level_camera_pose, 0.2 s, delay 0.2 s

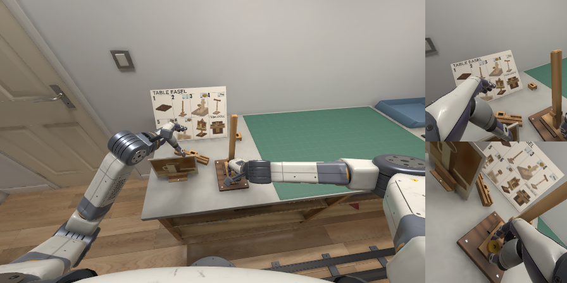R 96 587 334, 0 100 0, -38 0 93, 13, tips 14 26 124, 22 64 126, 6 43 69, -10 40 62, -21 40 55. L -116 405 390, 48 84 26, 8 25 -96, 96, tips 15 12 123, 21 -106 124, 4 -106 125, -13 -107 122, -28 -104 102. Base. Camera 629, 0 72 69, 100 0 0
R524647334500600500462500593013t500500500i500500500m500500500r500500500l500500500 L471601348548584526508525404096t500500500i500500500m500500500r500500500l500500500 B500500500

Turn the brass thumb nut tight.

R523647333500600500466500594000t505525492i498474490m500500496r500500497l500500498
